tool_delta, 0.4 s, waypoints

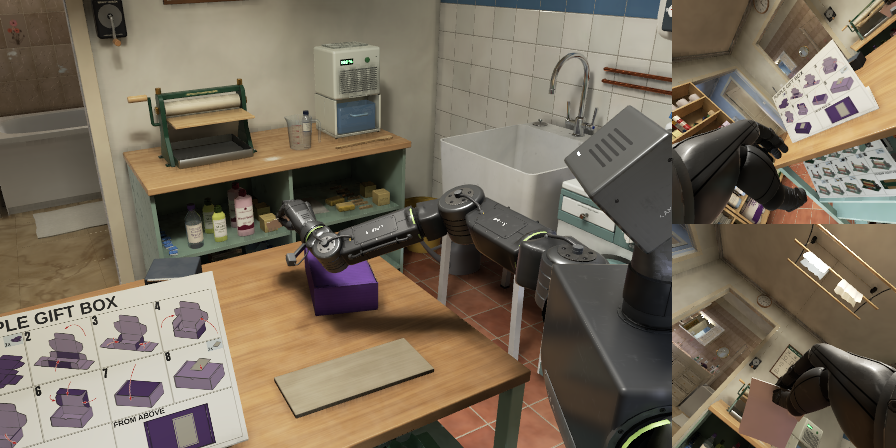R -145 555 1287, -51 41 76, -23 -91 34, 0, tips 12 35 104, 17 43 106, 3 45 105, -10 42 101, -24 40 91. L -111 572 458, -36 91 22, 78 42 -47, 48, tips 13 -9 104, 17 -70 105, 3 -70 105, -11 -71 102, -23 -72 92. Base. Camera 765, -1 41 91, 100 3 0

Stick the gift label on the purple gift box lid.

R500500500500500500501t502510497i500492497m501498499r501500500l500501500 L500500500500500500499t499500500i500500500m500500499r500500500l500499500 B400449513
